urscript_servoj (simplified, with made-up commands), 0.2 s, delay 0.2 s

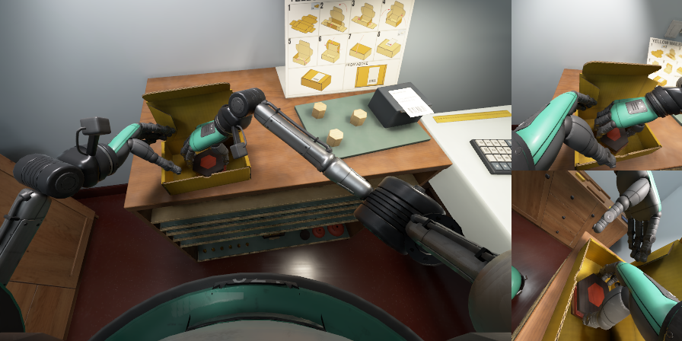R joints 42 5 -52 79 59 -71 -45, 433 125 866, 3 3 -100, -4 100 3, 77, tips 13 5 125, 22 97 126, 5 97 126, -12 92 119, -27 93 108. L joints -22 34 8 137 40 -53 55, 405 191 960, 24 -66 -72, -94 -33 -1, 96, tips 15 12 123, 21 -103 125, 4 -107 125, -12 -107 121, -28 -104 102. Torso joints 316. Base. Head 0 54. Camera 94 -1 1358, 54 0 -84, 0 -100 0
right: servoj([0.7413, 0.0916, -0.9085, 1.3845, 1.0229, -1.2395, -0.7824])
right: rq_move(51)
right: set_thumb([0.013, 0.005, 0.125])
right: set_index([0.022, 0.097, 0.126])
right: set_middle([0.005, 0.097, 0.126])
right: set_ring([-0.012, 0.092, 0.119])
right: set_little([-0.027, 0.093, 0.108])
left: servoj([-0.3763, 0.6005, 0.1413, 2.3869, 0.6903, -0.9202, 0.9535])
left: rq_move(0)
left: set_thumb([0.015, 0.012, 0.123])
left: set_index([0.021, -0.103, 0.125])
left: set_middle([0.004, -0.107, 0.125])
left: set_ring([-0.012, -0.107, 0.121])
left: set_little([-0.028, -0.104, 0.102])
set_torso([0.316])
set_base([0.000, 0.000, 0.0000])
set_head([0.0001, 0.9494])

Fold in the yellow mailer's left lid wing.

right: servoj([0.7483, 0.0779, -0.9158, 1.3388, 1.0290, -1.2536, -0.7882])
right: rq_move(90)
right: set_thumb([0.018, 0.052, 0.115])
right: set_index([0.021, 0.070, 0.126])
right: set_middle([0.005, 0.081, 0.125])
right: set_ring([-0.012, 0.090, 0.122])
left: servoj([-0.2148, 0.4712, -0.0021, 2.3438, 0.4103, -1.0221, 1.1133])
left: set_thumb([0.015, 0.013, 0.123])
left: set_index([0.022, -0.105, 0.124])
left: set_middle([0.004, -0.106, 0.126])
left: set_ring([-0.013, -0.107, 0.122])
left: set_little([-0.028, -0.104, 0.103])
set_base([0.000, 0.000, -0.0003])
